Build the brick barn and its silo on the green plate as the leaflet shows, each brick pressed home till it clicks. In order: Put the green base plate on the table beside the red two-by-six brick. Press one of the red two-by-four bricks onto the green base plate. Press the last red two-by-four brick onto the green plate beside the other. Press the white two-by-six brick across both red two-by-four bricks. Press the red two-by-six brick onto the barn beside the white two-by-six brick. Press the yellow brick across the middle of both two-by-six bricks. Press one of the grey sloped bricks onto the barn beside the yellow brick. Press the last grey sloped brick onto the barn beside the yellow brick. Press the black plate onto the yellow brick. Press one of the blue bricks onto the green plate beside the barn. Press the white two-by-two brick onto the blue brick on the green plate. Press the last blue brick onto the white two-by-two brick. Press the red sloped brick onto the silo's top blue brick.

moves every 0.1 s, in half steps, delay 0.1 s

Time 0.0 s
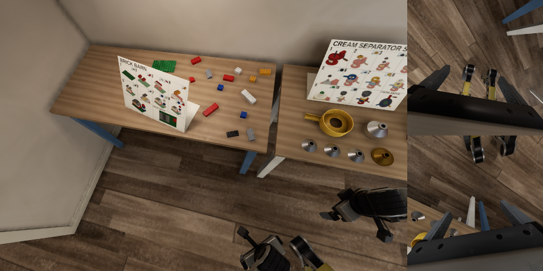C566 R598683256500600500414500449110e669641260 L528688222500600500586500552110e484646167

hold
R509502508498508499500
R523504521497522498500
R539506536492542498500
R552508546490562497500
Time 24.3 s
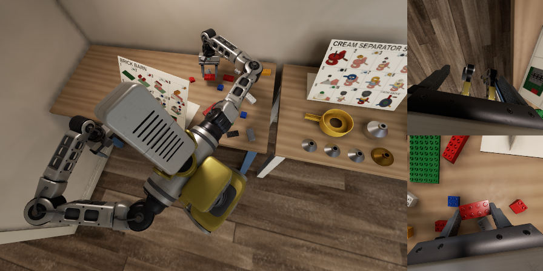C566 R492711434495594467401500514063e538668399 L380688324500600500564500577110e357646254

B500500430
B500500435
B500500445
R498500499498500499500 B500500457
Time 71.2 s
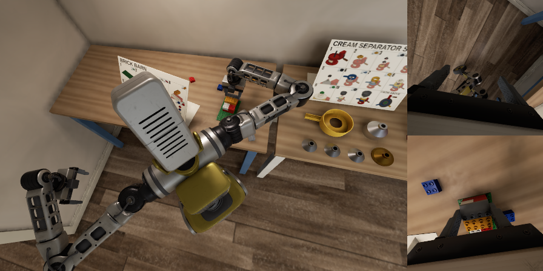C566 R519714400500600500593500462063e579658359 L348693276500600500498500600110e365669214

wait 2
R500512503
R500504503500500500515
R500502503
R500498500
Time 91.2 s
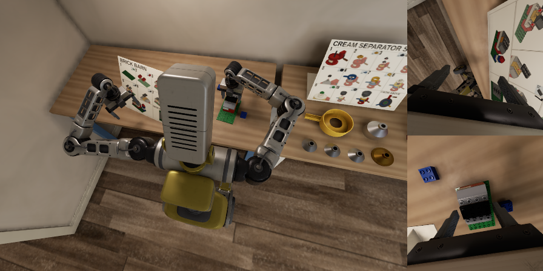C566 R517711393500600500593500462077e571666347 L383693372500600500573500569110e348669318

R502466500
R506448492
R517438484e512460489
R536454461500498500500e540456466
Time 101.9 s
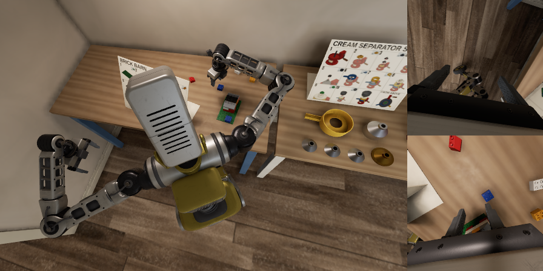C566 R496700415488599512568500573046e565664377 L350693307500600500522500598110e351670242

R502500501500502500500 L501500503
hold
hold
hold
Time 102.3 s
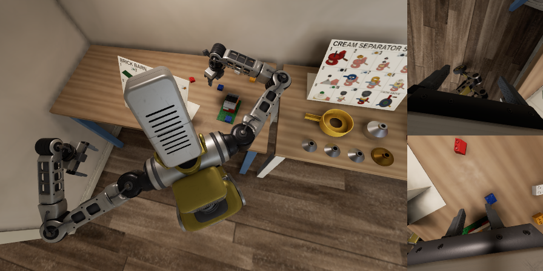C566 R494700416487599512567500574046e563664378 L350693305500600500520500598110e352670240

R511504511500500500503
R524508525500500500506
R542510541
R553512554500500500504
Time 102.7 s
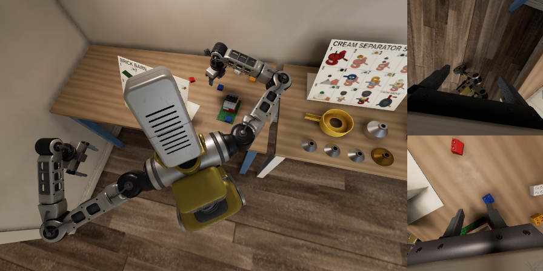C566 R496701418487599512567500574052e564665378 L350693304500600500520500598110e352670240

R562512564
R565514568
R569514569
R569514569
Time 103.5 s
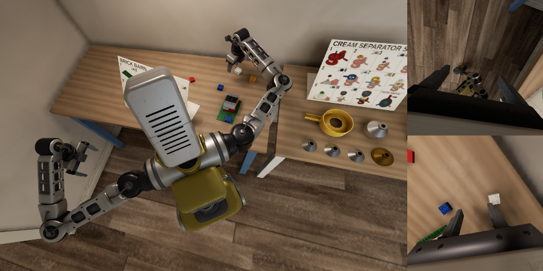C566 R523707446487599511567500574056e565667378 L350693304500600500520500598110e352670240

R537530537
R518528520
R506518507
hold
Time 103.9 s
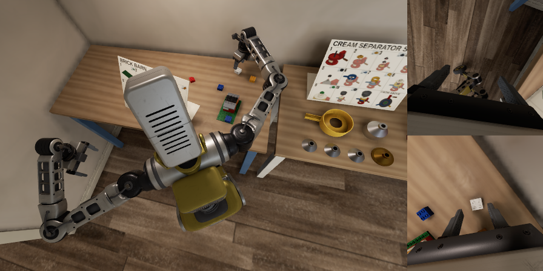C566 R531713454487599511567500574056e561668380 L350693304500600500520500598110e352670240

R500500500
hold
R500504500500502500500
R500520500
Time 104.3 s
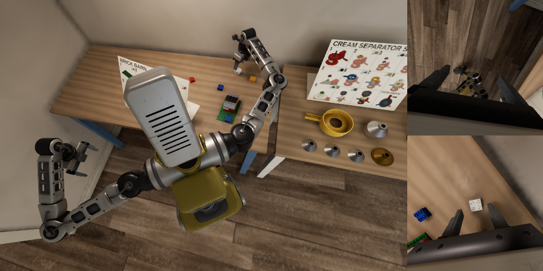C566 R532714454487599512567500574056e561669380 L350693304500600500520500598110e352670240

R500538500500502500500
R500546500500502500500
R500540500
R500528500
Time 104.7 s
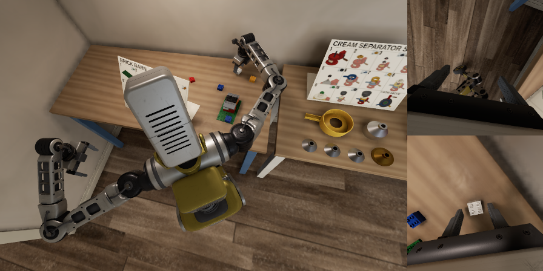C566 R532722454488599512568500573056e562671380 L350693304500600500520500598110e352670240

R500518500
hold
hold
R500500500500500500460
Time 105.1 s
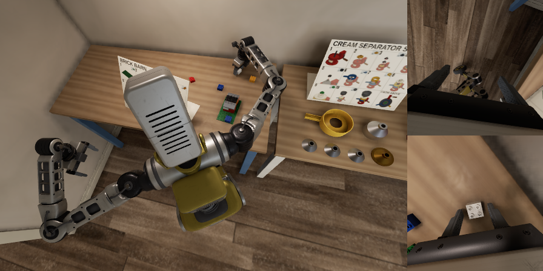C566 R532725454488599512569500573056e562672379 L350693304500600500520500598110e352670240

R500500500500500500460
R500500500500500500460
hold
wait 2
R500482500
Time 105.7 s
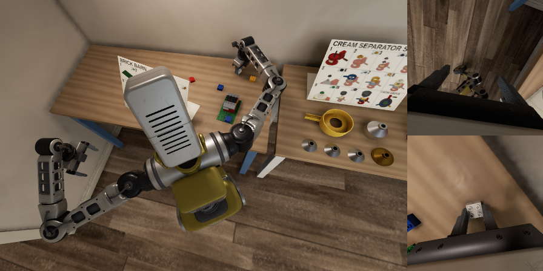C566 R532725454488599512569500573031e562672379 L350693304500600500520500598110e352670240

R499460497500496500500
R496434490500484500500
R493420475500470500500
R487418452500456500500e527470483
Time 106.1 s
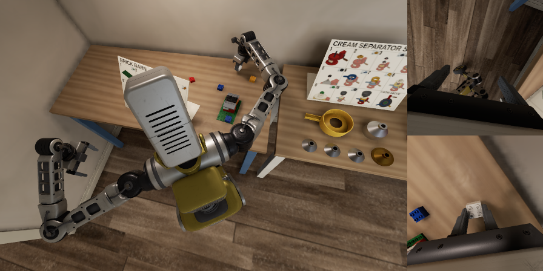C566 R531715453487598511562500578031e562670379 L350693304500600500520500598110e352670240

R482428428500446500500e536476471
R478444411498442499500e540484467
R477460404497442501500
R474470399497442501500
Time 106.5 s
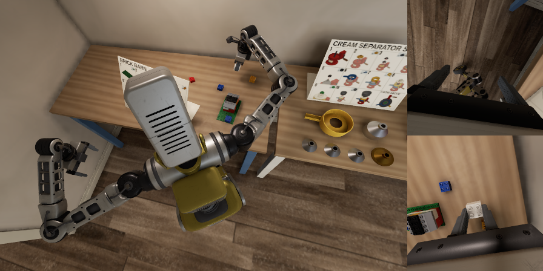C566 R527701437484599506528499596031e569665374 L350693304500600500520500598110e352670240

R474480394498440499500
R473488392498440499500
R475494392497440501500
R475500392497442501500
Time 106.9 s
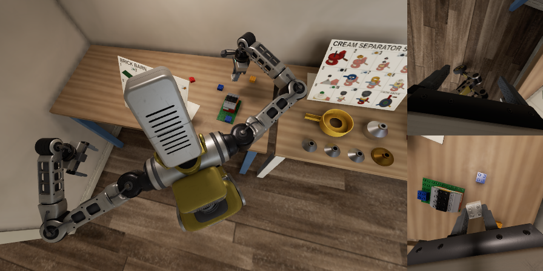C566 R522697415484599498485499599031e577665366 L350693304500600500520500598110e352670240

R475504392497442501500
R475510392498440499500
R474518394498440499500
R475528397497442501500
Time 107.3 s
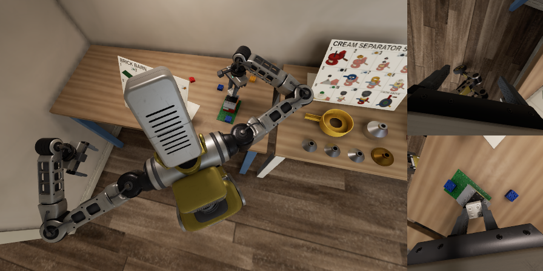C566 R516698392486599492444499583031e582665360 L350693304500600500520500598110e352670240

R477540402497442501500
R480554416497442501500
R485564436498446499500
R492560462498460499500
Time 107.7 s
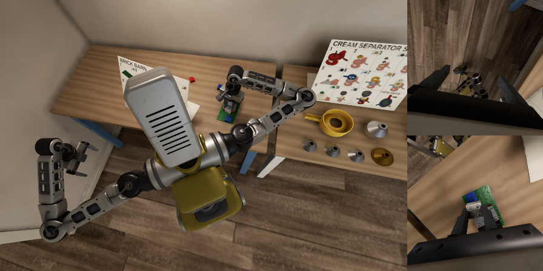C566 R512707373491599486415500552031e584666357 L350693304500600500520500598110e352670240

R496546483499476502500
R500524496499488502500
hold
hold
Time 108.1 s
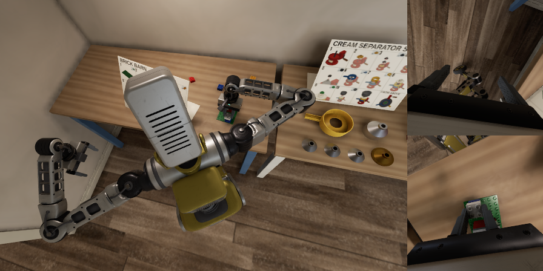C566 R511715369493598484407500538031e584667357 L350693304500600500520500598110e352670240

R500512500
R502522501
R502516501
R501504498
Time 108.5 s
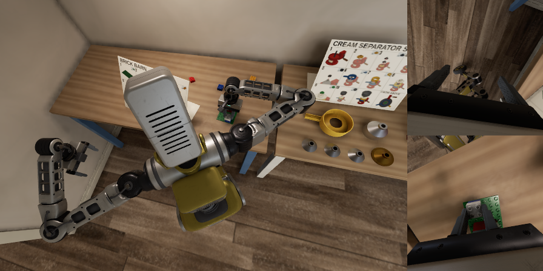C566 R512718369493598484407500538031e584668356 L350693304500600500520500598110e352670240

R503504499501502498500
R504504502
R503504503
R500502504500500500500
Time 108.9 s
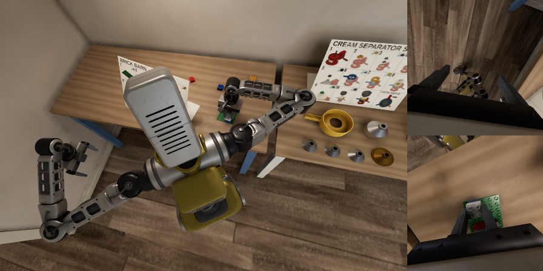C566 R512718369494599484408500538031e584668356 L350693304500600500520500598110e352670240

R497502503
R496504500
R498510499
R501516498
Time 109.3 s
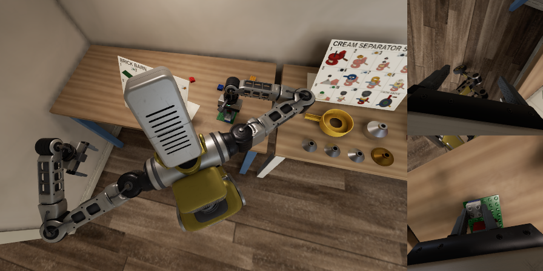C566 R512718370494599485408500538031e584668357 L350693304500600500520500598110e352670240

R501518498
R501518498
hold
hold
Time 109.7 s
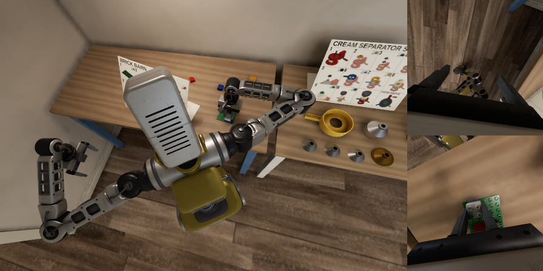C566 R512719370494599485408500538031e584668356 L350693304500600500520500598110e352670240

R501510498
R501504498500500500515
R501502498
hold
hold
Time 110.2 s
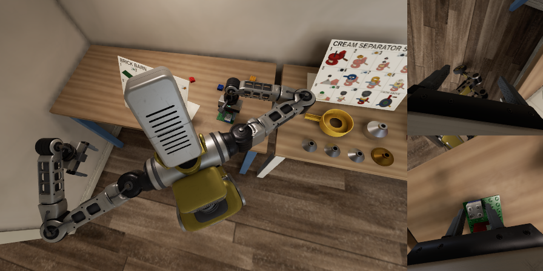C566 R512719370494599485408500538046e584668356 L350693304500600500520500598110e352670240

R500496500
R500482500
R498464504
R497446518
R493438538500500500503e482488527 Le498500499
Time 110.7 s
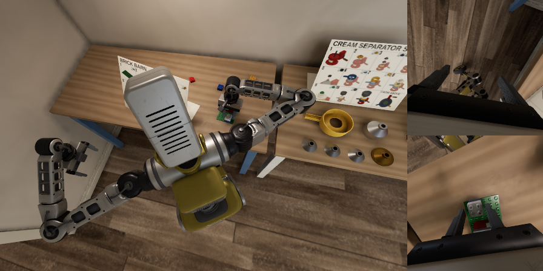C566 R512715370494599485408500538046e584668356 L350692304500600500520500598110e352670240

R489446565e471488540
R487462585500500500503
R485480593
R486488598500500500504
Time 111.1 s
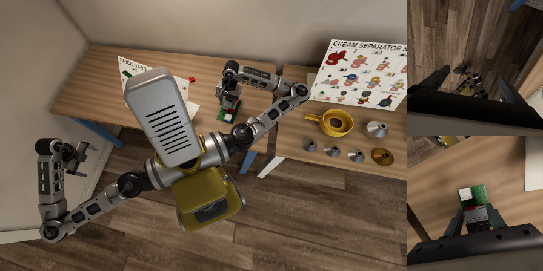C566 R510704382493599485408500538052e578666364 L350693304500600500520500598110e352670240

R485496600
R484504602
R485514600
R484522597e451502540
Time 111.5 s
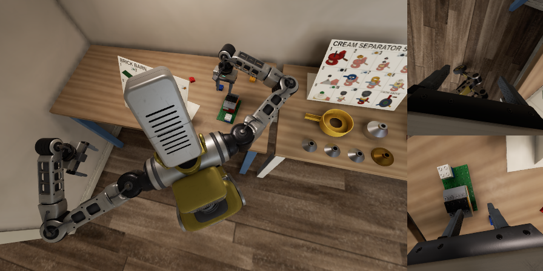C566 R506703403493598484408500538056e569666374 L350692304500600500520500598110e352670240

R487534585e451502536
R490542572e458506528
R494546545
R497540523
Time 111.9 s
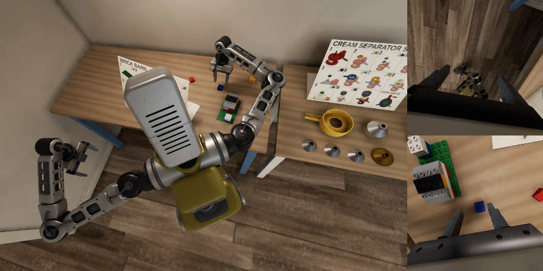C566 R504709422493598484408500538056e559667382 L350693304500600500520500598110e352670240

R500524506
R499510502500498500500
hold
hold
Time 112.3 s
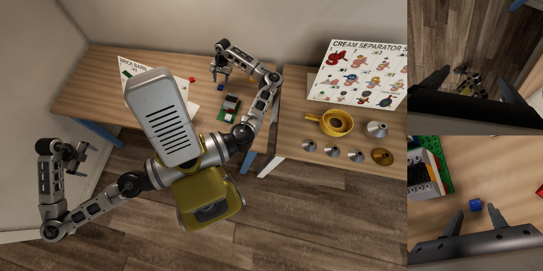C566 R503714425493598484407500538056e557669382 L350692304500600500520500598110e352670240

R500520500
R502540501
R502548501500502500500
R501540498
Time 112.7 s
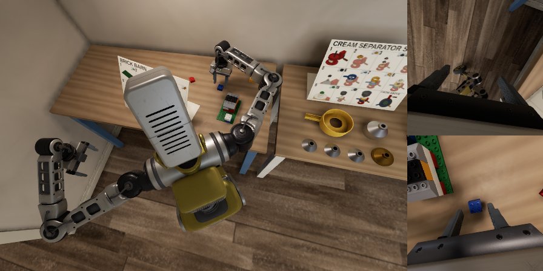C566 R503718425494598484407500537056e557671382 L350693304500600500520500598110e352670240

R498528499
R500518500
hold
hold
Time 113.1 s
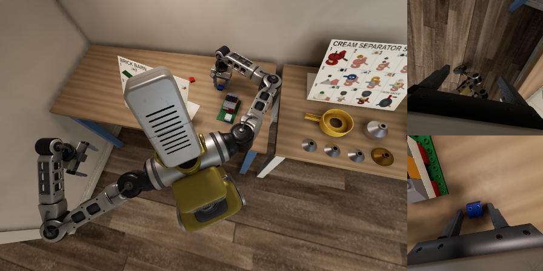C566 R503725425493598484408500538056e557673382 L350693304500600500520500598110e352670240

R500500500
R500500500500500500460
R500502500500500500460
R500502500500500500465
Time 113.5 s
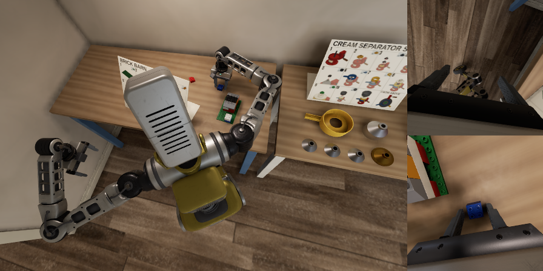C566 R503725425493598484408500538036e558673382 L350693304500600500520500598110e352670240

hold
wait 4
R500482500
R501460498
R500434489
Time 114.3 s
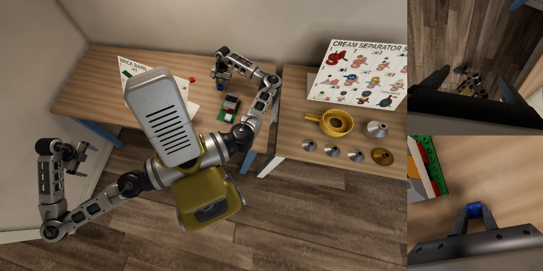C566 R503725424493598484408500538031e558673382 L350693304500600500520500598110e352670240

R504418476
R507418451
R512430429
R513448410
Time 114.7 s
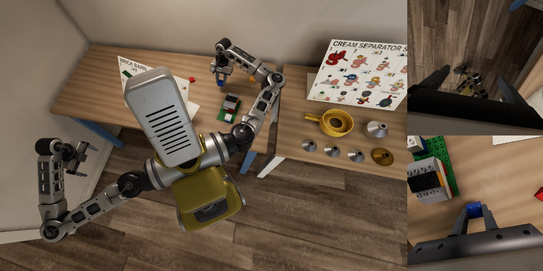C566 R504709419493599484408500538031e561668380 L350693304500600500520500598110e352670240

R515464400
R517480395
R516490392
R516502392
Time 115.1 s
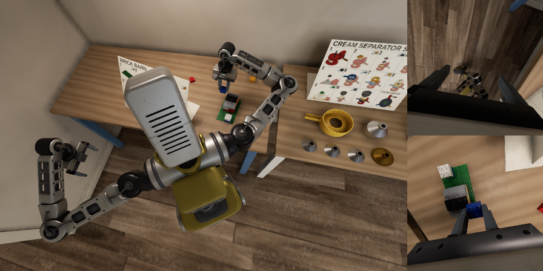C566 R507700399493599485408500538031e571666372 L350693304500600500520500598110e352670240

R515514396
R513530404
R512542418
R507546447
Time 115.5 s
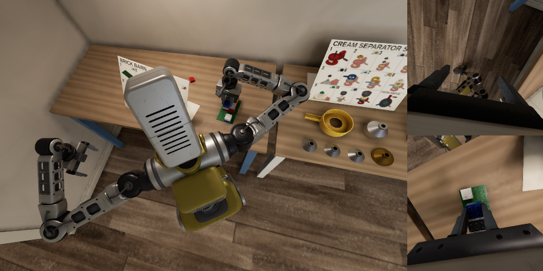C566 R510703377494599485408500538031e580666362 L350693304500600500520500598110e352670240

R504540474
R501524492
R501508498
hold
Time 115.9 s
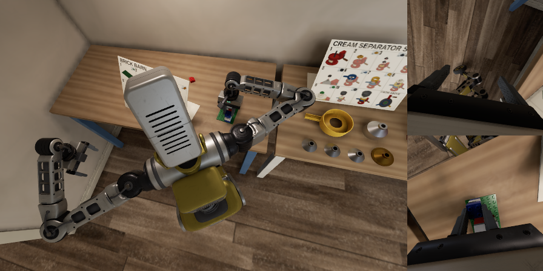C566 R512711369493598484408500538031e583667357 L350693304500600500520500598110e352670240

hold
R499510502500502500500
R499520502
R498516499500502500500
